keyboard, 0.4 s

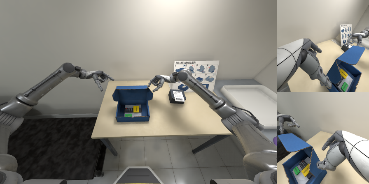R 100 464 505, -65 67 -35, -46 1 89, 27, tips 14 21 134, 17 81 136, 7 47 80, -11 43 71. L -219 425 505, 67 67 -31, -42 -1 -91, 73, tips 9 10 133, 16 -111 135, 6 -47 80, -10 -43 72. Base. Head 0 45. Camera 666, 0 71 70, 100 0 0

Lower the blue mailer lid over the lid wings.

R> d1 L> d1 f1 x4 thumb 0 -5 1 index 0 4 1
